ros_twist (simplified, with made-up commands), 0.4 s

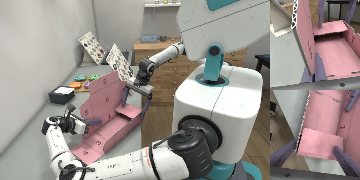R 450 -85 71, 24 19 -95, 97 1 24, 115. L 561 67 52, -7 -88 -47, -100 8 -1, 3. Base. Camera -23 554 625, 51 -72 -48, -83 -56 -4

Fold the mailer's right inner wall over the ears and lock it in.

right_twist: {linear: {x: 0.003, y: -0.013, z: -0.060}, angular: {x: -0.41, y: 0.41, z: 0.14}}
right_gripper: {position: 0.115}
left_twist: {linear: {x: 0.000, y: 0.000, z: 0.000}, angular: {x: 0.00, y: 0.00, z: 0.00}}
left_gripper: {position: 0.000}
cmd_vel: {linear: {x: 0.000, y: 0.000}, angular: {z: 0.000}}
